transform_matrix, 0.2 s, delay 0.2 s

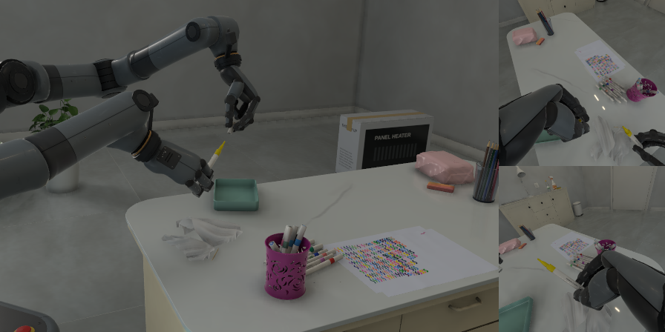R 516 285 171, 5 73 -68, 97 -21 -15, 5, tips 17 36 123, 24 57 125, 6 57 124, -13 51 121. L 527 439 258, -11 -58 -81, -72 -51 47, 0, tips 16 -38 124, 24 -54 124, 6 -56 125, -14 -43 57. Camera 955 -645 557, -32 89 -33, 94 34 3
right matrix: 0.252 0.966 0.048 0.516 0.648 -0.205 0.733 0.285 0.718 -0.154 -0.679 0.171; gripper: 0.005; thumb: 0.017 0.036 0.123; index: 0.024 0.057 0.125; middle: 0.006 0.057 0.124; ring: -0.013 0.051 0.121
left matrix: 0.684 -0.720 -0.115 0.527 -0.636 -0.512 -0.578 0.439 0.358 0.468 -0.808 0.258; gripper: 0.000; thumb: 0.016 -0.038 0.124; index: 0.024 -0.054 0.124; middle: 0.006 -0.056 0.125; ring: -0.014 -0.043 0.057

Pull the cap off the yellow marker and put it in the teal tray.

right matrix: 0.459 0.886 0.062 0.521 0.460 -0.298 0.836 0.286 0.760 -0.355 -0.544 0.171; gripper: 0.000; thumb: 0.019 0.047 0.120; index: 0.023 0.050 0.123; middle: 0.006 0.053 0.122; ring: -0.012 0.051 0.121
left matrix: 0.618 -0.780 -0.097 0.514 -0.732 -0.526 -0.433 0.502 0.287 0.339 -0.896 0.233; thumb: 0.016 -0.046 0.121; index: 0.024 -0.052 0.124; middle: 0.006 -0.049 0.122; ring: -0.013 -0.043 0.057
